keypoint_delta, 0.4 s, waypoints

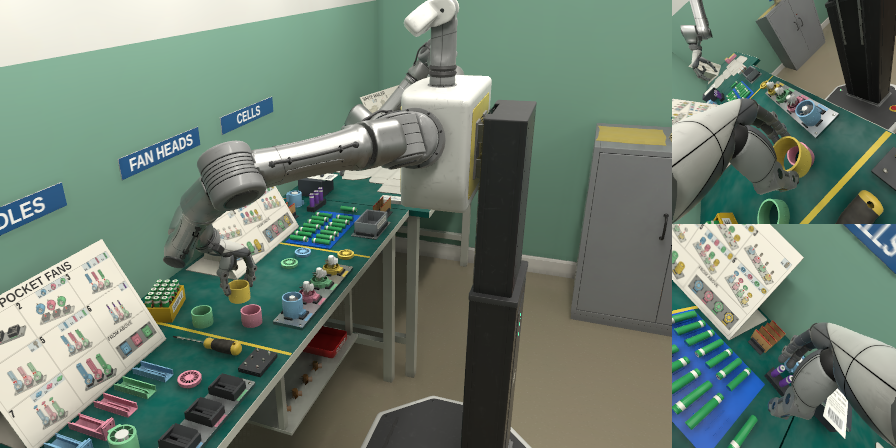R -40 694 2080, -1 100 0, -99 -1 13, 56, tips 13 15 134, 25 87 136, 7 87 136, -11 43 71. L -274 727 1302, 0 100 -2, -62 -1 -79, 47, tips 13 -18 134, 26 -82 135, 7 -82 135, -11 -47 60. Base. Camera 863, -1 40 92, 100 4 0

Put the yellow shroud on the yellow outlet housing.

R499500499506499502497500502t500500500i500500500m500499500r500500499 L540500559541501502459499502t501485498i499507499m500508498r500500500 B500499500
